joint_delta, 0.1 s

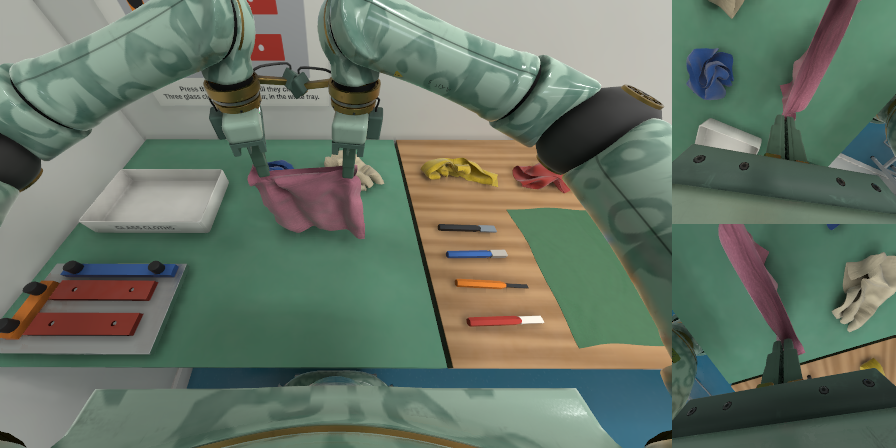R joints 98 14 -75 90 136 -132 42, 492 -24 1006, -1 1 -100, 99 -14 -1, 2. L joints 98 33 -73 102 139 -132 41, 492 136 1009, 1 -1 -100, -97 -24 -1, 2. Torso joints 268. Base. Head 0 55. Camera 168 0 1292, 57 0 -82, 0 -100 0

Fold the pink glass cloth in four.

R499511491540501514522503 L498513494538501512517503 B500500500 E499500
